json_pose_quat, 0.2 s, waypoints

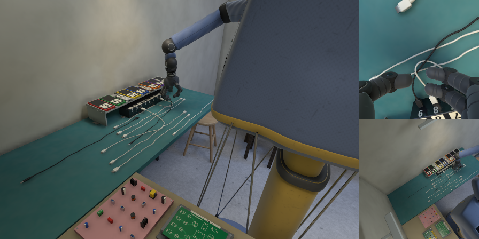R 652 -436 64, 5 -17 -98, 55 83 -12, 21, tips 0 -23 158, 15 21 160, -15 21 160. Base. Camera -7 686 629, 40 -77 -49, -87 -49 5
{"arm": {"position": [0.652, -0.436, 0.064], "rotation": [0.048, 0.285, 0.954, -0.075], "gripper": 0.021, "thumb": [0.000, -0.023, 0.158], "index": [0.015, 0.021, 0.160], "middle": [-0.015, 0.021, 0.160]}, "base": [0.000, 0.000, 0.000]}

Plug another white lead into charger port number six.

{"arm": {"position": [0.622, -0.427, 0.064], "rotation": [0.033, 0.405, 0.910, -0.084], "gripper": 0.020, "thumb": [0.000, -0.022, 0.158], "index": [0.015, 0.021, 0.161], "middle": [-0.015, 0.022, 0.161]}}
